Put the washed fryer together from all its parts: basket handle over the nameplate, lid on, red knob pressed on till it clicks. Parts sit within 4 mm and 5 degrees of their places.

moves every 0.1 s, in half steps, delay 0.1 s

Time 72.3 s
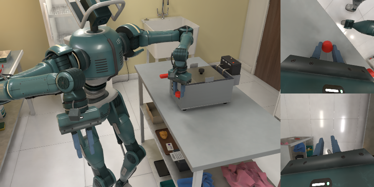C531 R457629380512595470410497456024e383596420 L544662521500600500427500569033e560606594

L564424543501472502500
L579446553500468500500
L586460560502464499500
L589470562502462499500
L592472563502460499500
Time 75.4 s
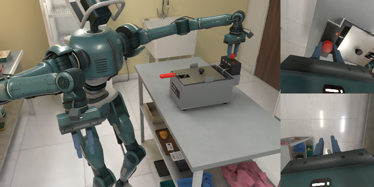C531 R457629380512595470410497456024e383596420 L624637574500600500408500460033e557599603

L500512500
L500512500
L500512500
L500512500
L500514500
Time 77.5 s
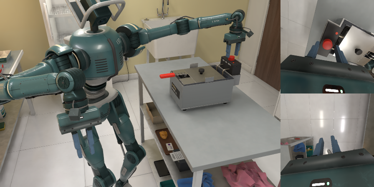C531 R457629380512595470410497456024e383596420 L624631574501600500409500460050e557597603

L456428502
L437442504
L428452503e476490553
L423456501e468478556
L427464501e468472549
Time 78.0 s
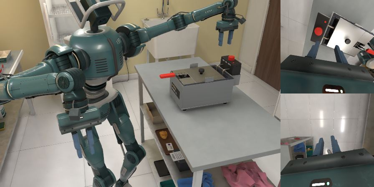C531 R457629380512595470410497456024e383596420 L610617574501600500409501460050e554595611

L438472501e471474540
L462484502e483484522
L486494501
L497500499
hold
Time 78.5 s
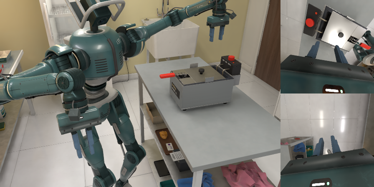C531 R457629380512595470410497456024e383596420 L599612575501600500409501460050e548590619

hold
hold
hold
hold
hold
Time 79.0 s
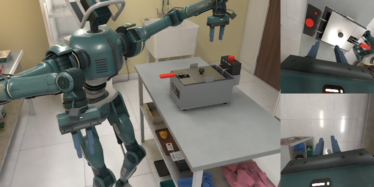C531 R457629380512595470410497456024e383596420 L599612574500600500409500460050e548590619

hold
hold
hold
hold
hold
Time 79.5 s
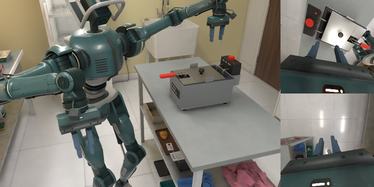C531 R457629380512595470410497456024e383596420 L599612574500600500409500460050e548590619

done
